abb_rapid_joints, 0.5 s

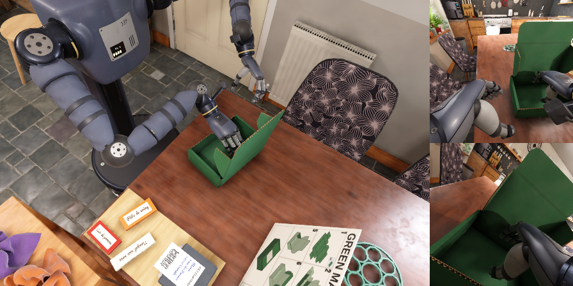R joints 59 10 -81 99 6 -96 86, 559 33 817, 29 -4 -96, 95 -15 29, 66, tips 14 7 124, 21 87 125, 4 88 125, -12 88 122, -27 90 109. L joints 90 75 -104 124 60 -34 80, 494 204 888, 2 -57 -82, -100 -7 2, 75, tips 15 -2 124, 21 -92 126, 4 -92 125, -13 -92 122, -27 -93 108. Torso joints 610. Base. Camera 775 -443 1612, -28 47 -84, 81 59 6
T_ROB_R: MoveAbsJ [59.0,10.3,-80.5,98.9,5.9,-96.4,85.9], vmax, fine, tool0;
T_ROB_R: g_MoveTo 65.9;
T_ROB_R: Set_thumb [14.5,6.6,124.3];
T_ROB_R: Set_index [21.2,87.3,125.4];
T_ROB_R: Set_middle [3.8,87.6,125.2];
T_ROB_R: Set_ring [-12.4,88.0,121.9];
T_ROB_R: Set_little [-27.5,89.9,108.9];
T_ROB_L: MoveAbsJ [90.3,75.2,-104.2,124.3,60.1,-33.5,80.0], vmax, fine, tool0;
T_ROB_L: g_MoveTo 75.4;
T_ROB_L: Set_thumb [14.6,-1.6,124.5];
T_ROB_L: Set_index [20.9,-92.0,125.6];
T_ROB_L: Set_middle [4.0,-91.9,125.2];
T_ROB_L: Set_ring [-12.7,-92.1,121.7];
T_ROB_L: Set_little [-27.4,-93.2,107.7];
Set_torso [609.9];
Set_base [0.0,0.0,0.0];

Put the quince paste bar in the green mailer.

T_ROB_R: MoveAbsJ [61.5,19.6,-70.9,116.7,28.9,-110.2,85.2], vmax, fine, tool0;
T_ROB_R: g_MoveTo 65.7;
T_ROB_R: Set_thumb [14.6,7.2,124.3];
T_ROB_R: Set_index [21.2,87.5,125.4];
T_ROB_R: Set_middle [3.8,87.8,125.3];
T_ROB_R: Set_ring [-12.3,87.4,121.9];
T_ROB_R: Set_little [-27.4,90.0,109.3];
T_ROB_L: MoveAbsJ [90.3,75.1,-104.1,124.3,60.0,-33.6,80.1], vmax, fine, tool0;
T_ROB_L: g_MoveTo 75.2;
T_ROB_L: Set_index [21.0,-91.8,125.6];
T_ROB_L: Set_middle [4.0,-91.8,125.2];
T_ROB_L: Set_ring [-12.7,-92.3,121.7];
T_ROB_L: Set_little [-27.4,-93.4,108.0];
Set_base [0.1,0.0,0.0];
